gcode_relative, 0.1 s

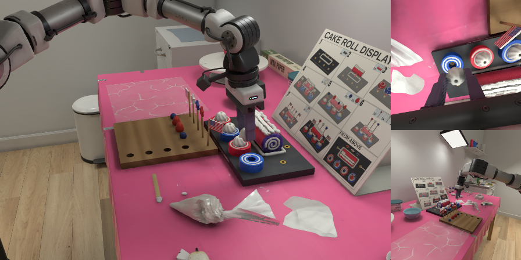R 778 -82 872, 12 -1 -99, 2 100 0, 33. Base. Camera 455 -801 1280, 24 86 -46, 96 -28 -1

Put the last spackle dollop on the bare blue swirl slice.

G91 G1 X1.8 Y-2.0 Z-4.3 A0.0 B0.0 C0.0 S28.3
